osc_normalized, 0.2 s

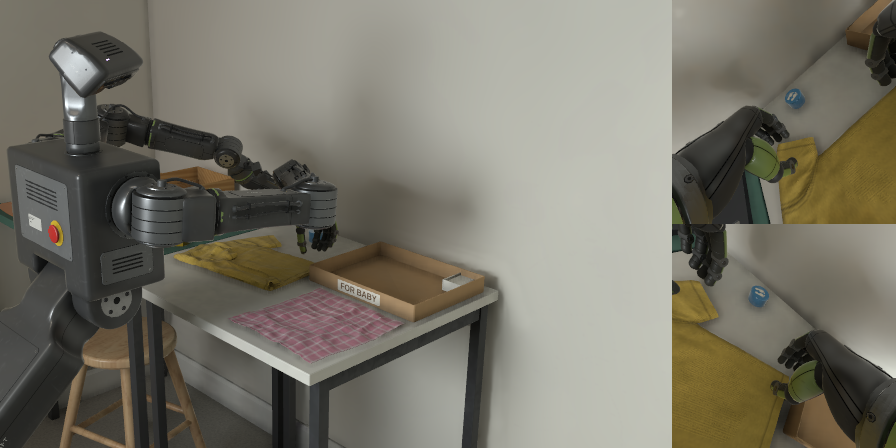R 608 3 52, -5 4 -100, 100 8 -4, 28, tips 15 25 125, 21 69 125, 4 68 125, -12 69 121, -28 71 109. L 633 191 65, -2 -3 -100, -99 12 1, 35, tips 15 -23 124, 21 -72 125, 4 -74 125, -12 -74 122, -28 -76 109. Base. Camera -737 -1421 753, 67 67 -31, 71 -71 2

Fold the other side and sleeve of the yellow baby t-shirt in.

[0.002, -0.002, -0.035, -0.011, 0.001, 0.011, 0.41, 0.000, 0.000, 0.000, 0.000, 0.000, 0.000, 0.000, 0.000, 0.000, 0.000, 0.000, 0.000, 0.000, 0.000, 0.000, 0.035, 0.000, -0.045, 0.012, -0.005, -0.026, 0.25, 0.004, 0.001, 0.001, 0.000, 0.000, -0.003, 0.000, 0.002, 0.000, 0.000, 0.000, 0.000, 0.000, 0.000, 0.000, 0.000, 0.000, 0.000]
